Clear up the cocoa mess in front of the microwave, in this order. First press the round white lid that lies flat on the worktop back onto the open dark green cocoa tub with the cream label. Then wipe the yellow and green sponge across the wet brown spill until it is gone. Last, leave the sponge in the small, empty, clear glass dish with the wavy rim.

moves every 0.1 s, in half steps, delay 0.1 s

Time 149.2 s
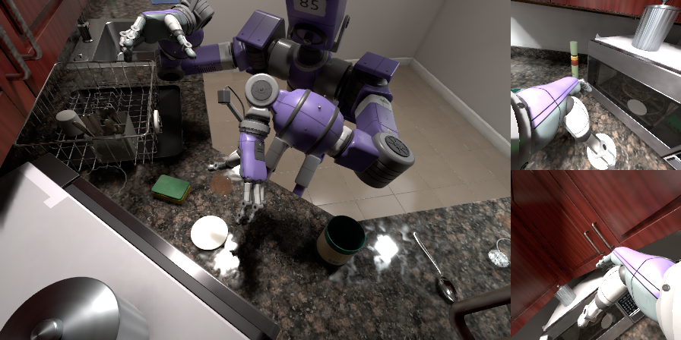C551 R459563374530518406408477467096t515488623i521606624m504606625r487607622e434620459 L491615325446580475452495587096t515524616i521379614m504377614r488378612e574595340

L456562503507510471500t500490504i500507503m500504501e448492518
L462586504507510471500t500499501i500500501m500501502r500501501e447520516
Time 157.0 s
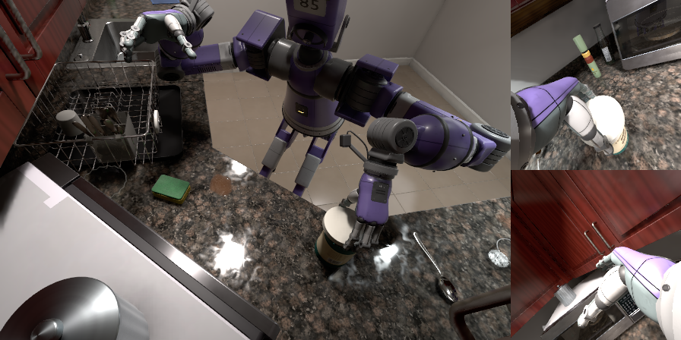C551 R459563374530518406409477467096t515488623i521606624m504606625r487607622e434619460 L565629317487599497508504600092t515510624i521402625m504403625r488410622e645600359

hold
hold
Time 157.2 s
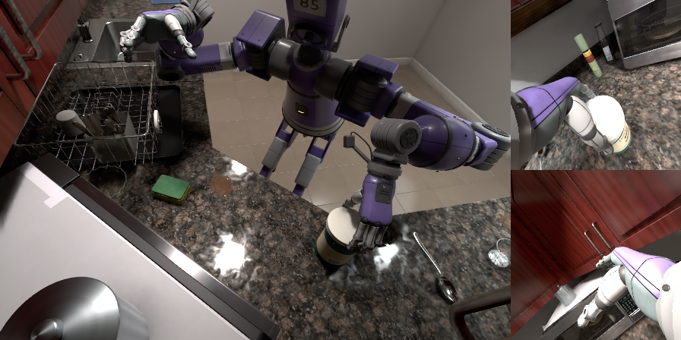C551 R459563374530518406409477467096t515488623i521606624m504606625r487607622e434619460 L566629317488599497508504600092t515510624i521402625m504403625r488410622e646600360

hold
L500500498500500498500
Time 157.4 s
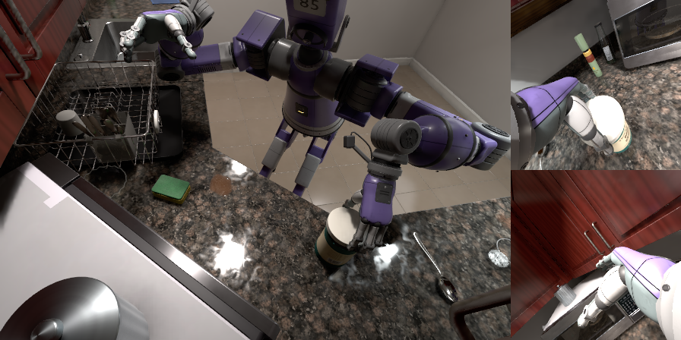C551 R459563374530518406409477467096t515488623i521606624m504606625r487607622e434619460 L566629317488599497508504600092t515510624i521402625m504403625r488410622e646600360

L498502498498500496500
L496504498497500492500
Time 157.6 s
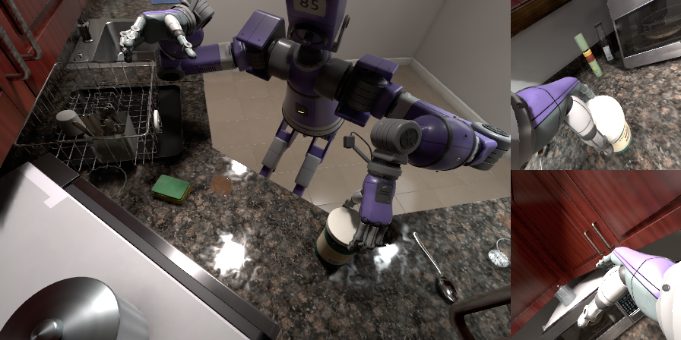C551 R459563374530518406409477467096t515488623i521606624m504606625r487607622e434619460 L566629317488599497508504600092t515510624i521402625m504403625r488410622e646600360

L496504500497500490500
L496504498497500492500
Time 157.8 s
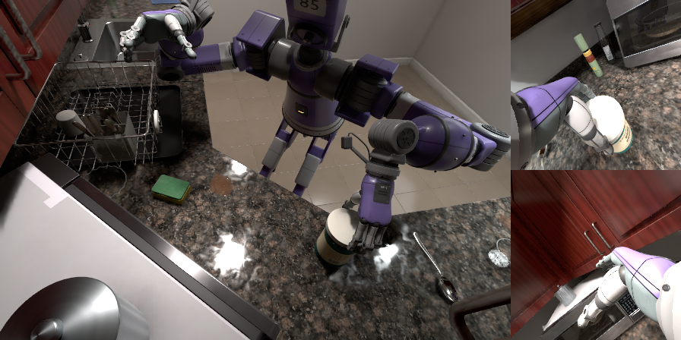C551 R459563374530518406409477467096t515488623i521606624m504606625r487607622e434619460 L566630317491600496508505600092t515510624i521402625m504403625r488410622e645600359

L496504498497500492500
L498506498497500492500
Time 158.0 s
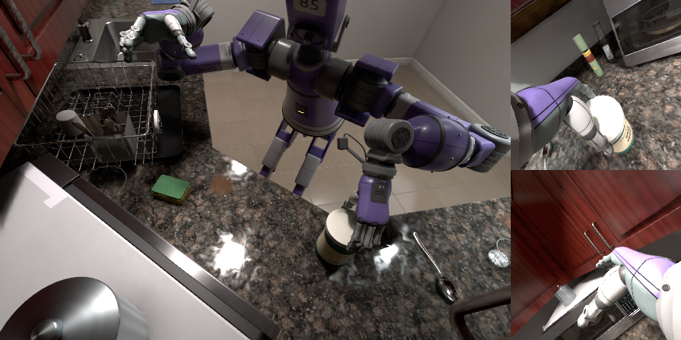C551 R459563374530518406409477467096t515488623i521606624m504606625r487607622e434619460 L566630317494600495508506600092t515510624i521402625m504403625r488410622e644600358

L500508500
L502508500
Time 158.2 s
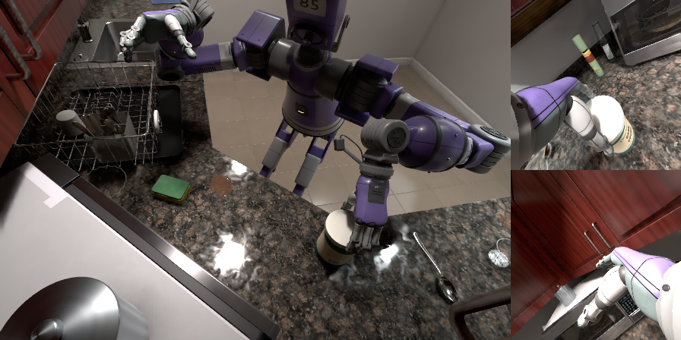C551 R459563374530518406409477467096t515488623i521606624m504606625r487607622e434619460 L565631317497600494508507599092t515510624i521402625m504403625r488410622e642599357

L506506495
L508502495
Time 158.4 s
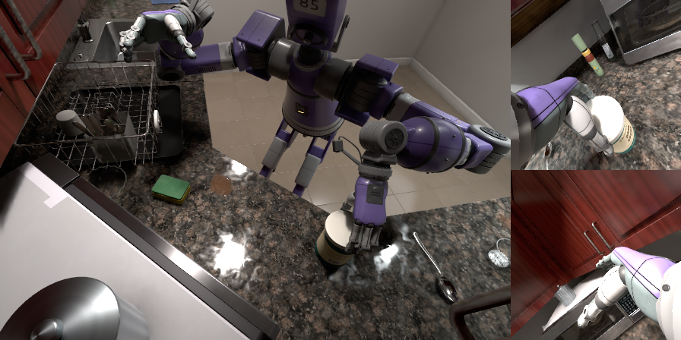C551 R459563374530518406409477467096t515488623i521606624m504606625r487607622e434619460 L566632317498600494508507599092t515510624i521402625m504403625r488410622e643600357

L506502495500500502500
L504502496502500504500
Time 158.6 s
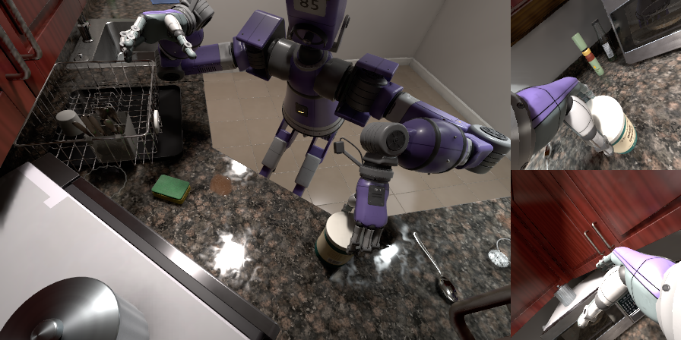C551 R459563374530518406409477467096t515488623i521606624m504606625r487607622e434619460 L566632316498600494508507599092t515510624i521402625m504403625r488410622e643600358

L504504498505500506500
L502506498507500509500
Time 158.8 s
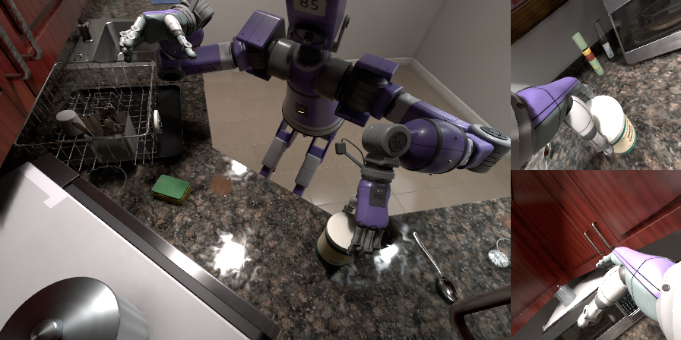C551 R459563374530518406409477467096t515488623i521606624m504606625r487607622e434619460 L567632316496600494508506599092t515510624i521402625m504403625r488410622e644600358

L502508498507500509500
L502508500507500507500
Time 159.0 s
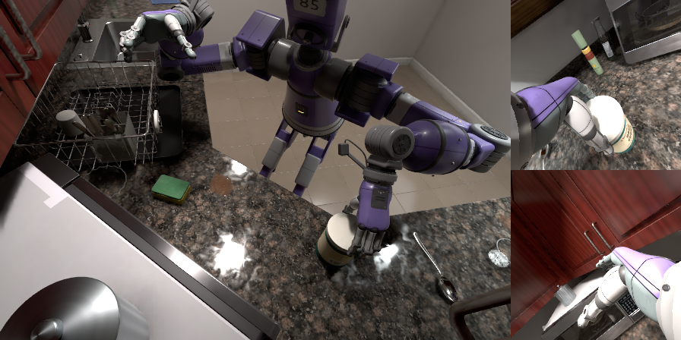C551 R459563374530518406409477467096t515488623i521606624m504606625r487607622e434619460 L567633315493600497508504600092t515510624i521402625m504403625r488410622e645601359

L500510500505500506500
L500512500502500504500
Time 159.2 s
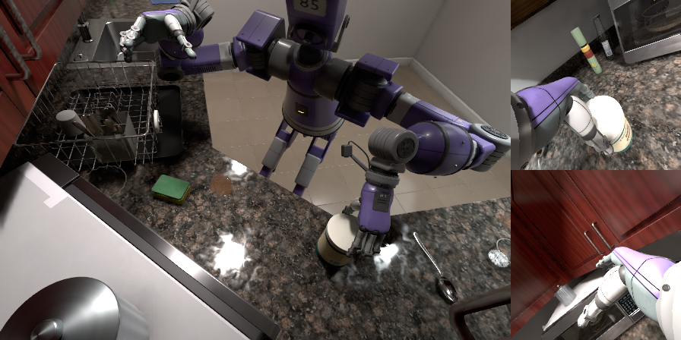C551 R459563374530518406409477467096t515488623i521606624m504606625r487607622e434619460 L567634315490599499508501600092t515510624i521402625m504403625r488410622e646601360

L500512500
L500500500t501449501
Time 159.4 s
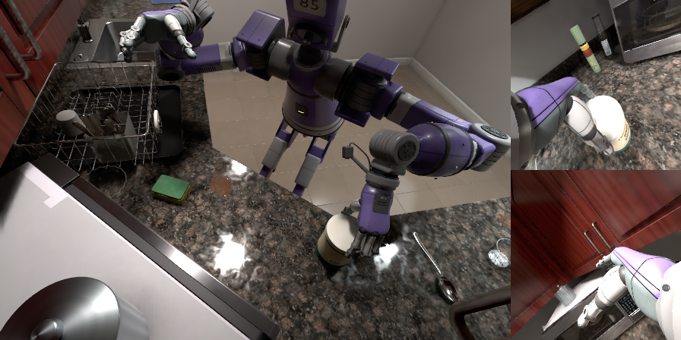C551 R459563374530518406409477467096t515488623i521606624m504606625r487607622e434619460 L567635315488599500508501600092t515510624i521402625m504403625r488410622e646601361

hold
hold
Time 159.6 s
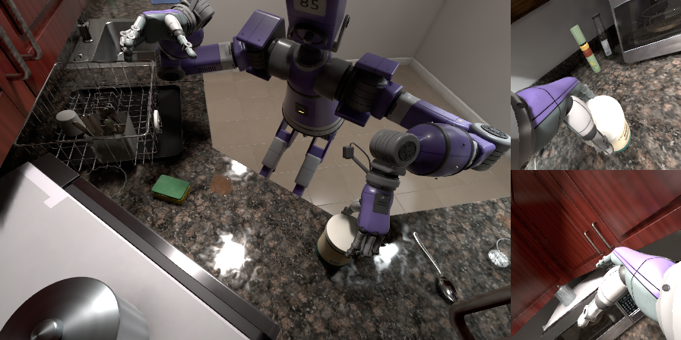C551 R459563374530518406409477467096t515488623i521606624m504606625r487607622e434619460 L567635316488599501508500600092t515510624i521402625m504403625r488410622e647601361

hold
hold
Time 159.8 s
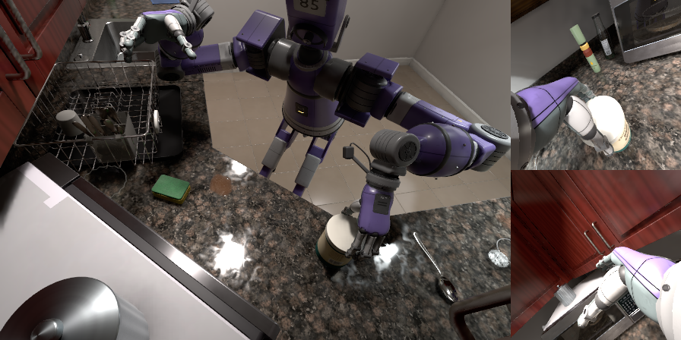C551 R459563374530518406409477467096t515488623i521606624m504606625r487607622e434619460 L567635315488599501508500600092t515511624i521403625m504403625r488410622e646601360

hold
hold
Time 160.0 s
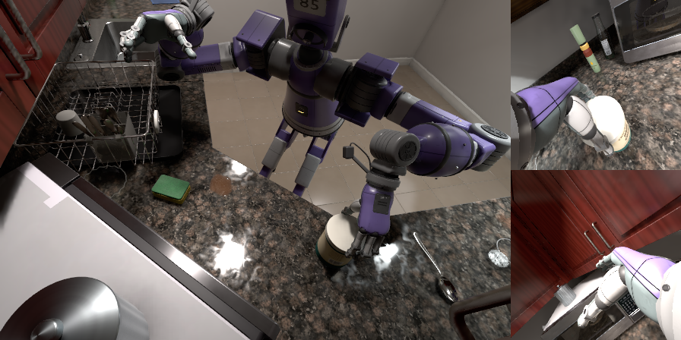C551 R459563374530518406409477467096t515488623i521606624m504606625r487607622e434619460 L567635315488599501508500600092t515511624i521403625m504403625r488410622e646601360

L500504500
L500510500
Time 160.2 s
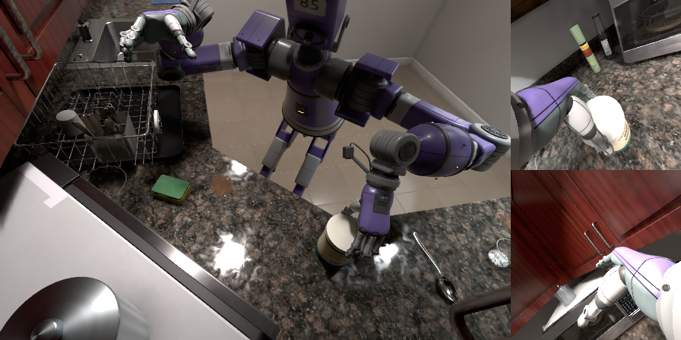C551 R459563374530518406409477467096t515488623i521606624m504606625r487607622e434619460 L567635315488599501508500600092t515511624i521403625m504403625r488410622e646601360

L500514500
L500518500t500449501m500516499
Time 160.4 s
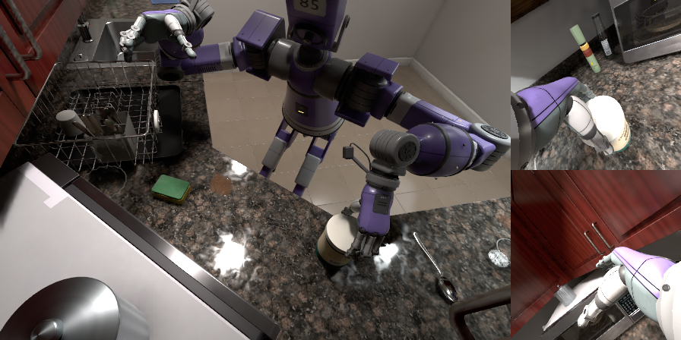C551 R459563374530518406409477467096t515488623i521606624m504606625r487607622e434619460 L567635315488599500508501600093t515511623i521403625m504403625r488410621e647601361

L500522500
L502526502
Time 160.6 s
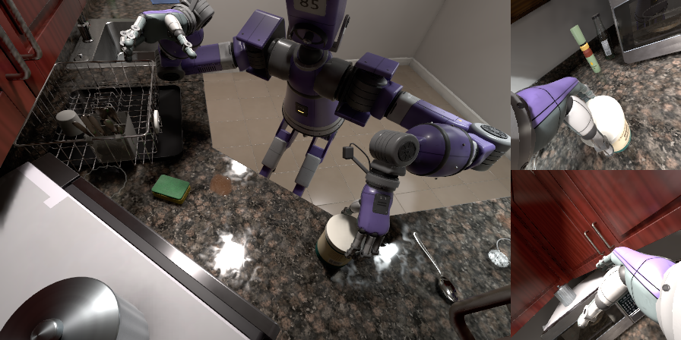C551 R459563374530518406409477467096t515488623i521606624m504606625r487607622e434619460 L567635315488599500508501600093t515511623i521403625m504404625r488410621e647601361

L502530502t502447501r500507500
L500534500
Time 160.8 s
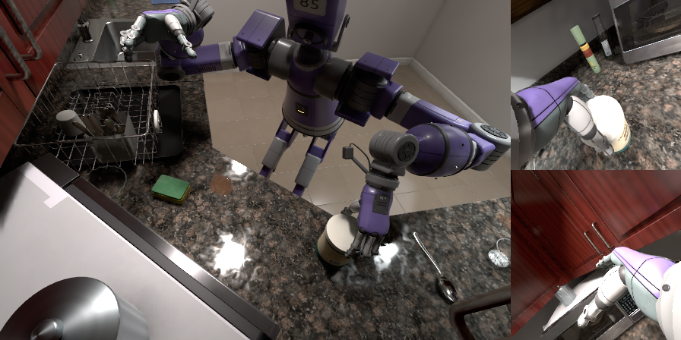C551 R459563374530518406409477467096t515488623i521606624m504606625r487607622e434619460 L567635315488599499508502600093t515511623i521403625m504404625r488410621e647602361

L500538500
L500542502
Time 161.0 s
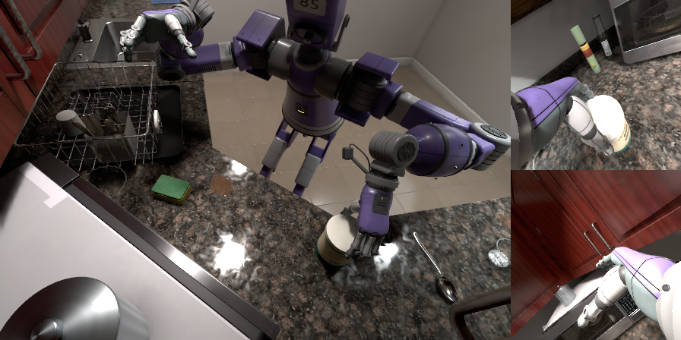C551 R459563374530518406409477467096t515488623i521606624m504606625r487607622e434619460 L567636315488599499508502600093t515511623i521403625m504404625r488411621e647602361

L500546502r500505500
L499502494500500500500
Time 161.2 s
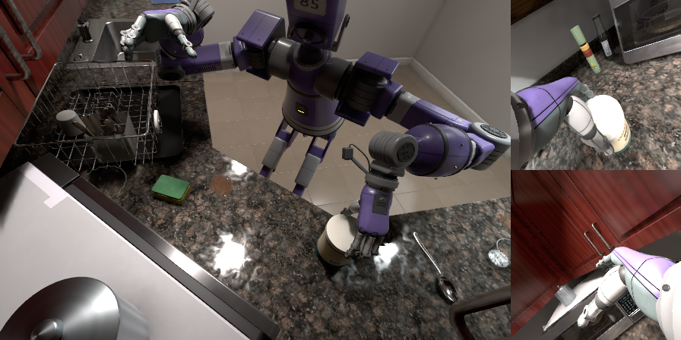C551 R459563374530518406409477467096t515488623i521606624m504606625r487607622e434619460 L567636315487599499508502600093t516511623i521403625m504403624r487411621e647602361

hold
hold
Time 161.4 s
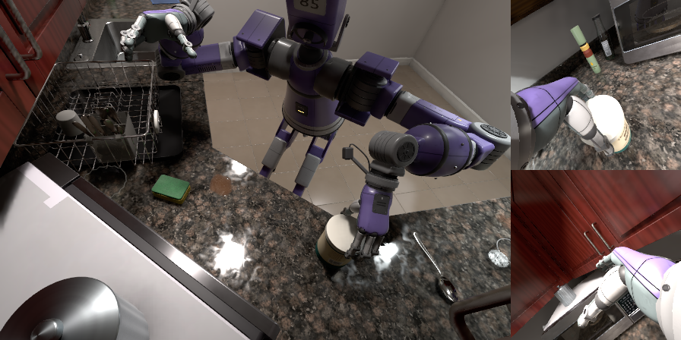C551 R459563374530518406409477467096t515488623i521606624m504606625r487607622e434620460 L567636315488599499508502600093t516511623i521403625m504403625r487411621e647602361

L500506502500500500500
L500506502
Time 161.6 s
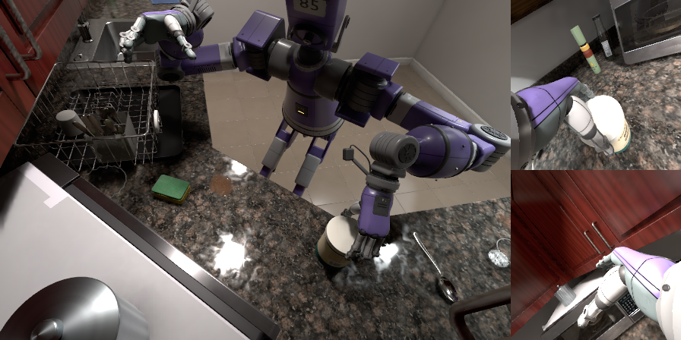C551 R459563373530518406409477467096t515488623i521606624m504606625r487607622e434619460 L567636314487599499508502600093t516511623i521402625m504403625r487411621e647602361

hold
L500504500
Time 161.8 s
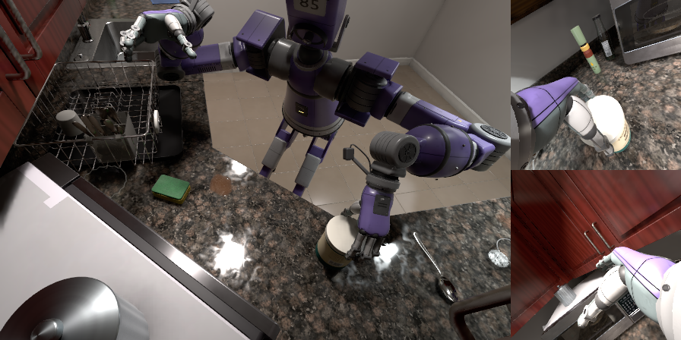C551 R459563374530518406409477467096t515488623i521606624m504606625r487607622e434619460 L567635315487599499508502600093t516511623i521402624m504403625r487411621e647602361

L500500502
L500496502
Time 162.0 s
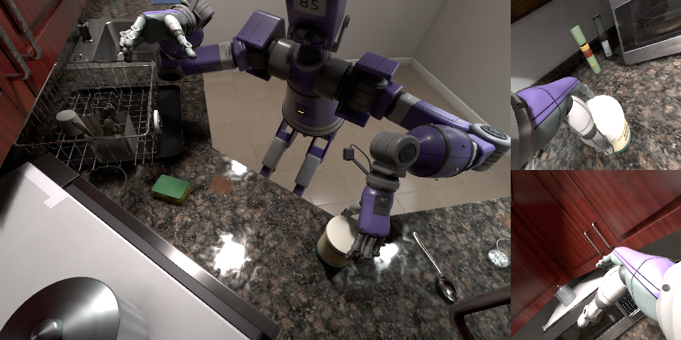C551 R459563374530518406409477467096t515488623i521606624m504606625r487607622e434619460 L567635315487599499508502600093t516511623i521402625m504403625r487411621e647602361

L500492500
L500490500
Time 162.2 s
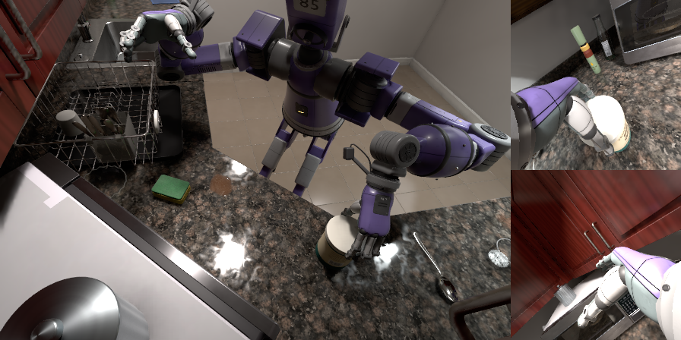C551 R459563374530518406409477467096t515488623i521606624m504606625r487607622e434619460 L567635315487599499508502600093t516511624i521403625m504403625r487411621e647602361

hold
hold
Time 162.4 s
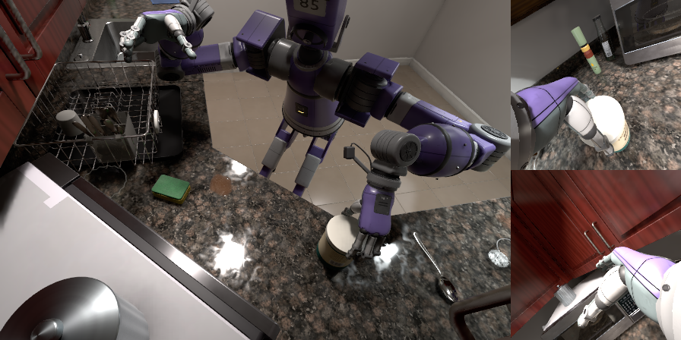C551 R459563374530518406409477467096t515488623i521606624m504606625r487607622e434619460 L567634315487599499508502600093t516511624i521403625m504403625r487411621e647602361

hold
R500510498505500506500 L500502498502500502500
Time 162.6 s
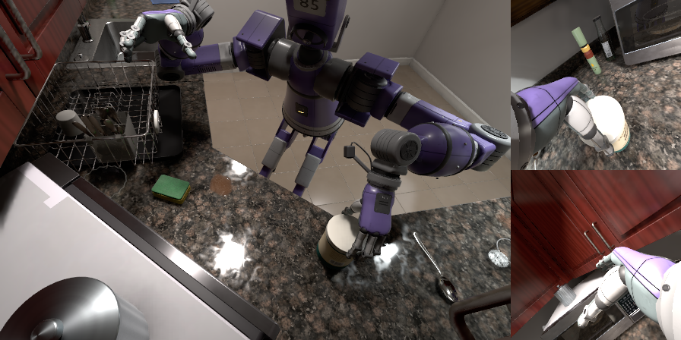C551 R459563374530518406409477467096t515488623i521606624m504606625r487607622e434619460 L567634315487599499508502600093t516511624i521403625m504403625r487411621e647602361

R498520496511498511500 L500506498504500502500t501460503i499524501m500513500r501504500
R497528494518496514500 L500504500504500502500t500487503i500508501m500504500r500501500
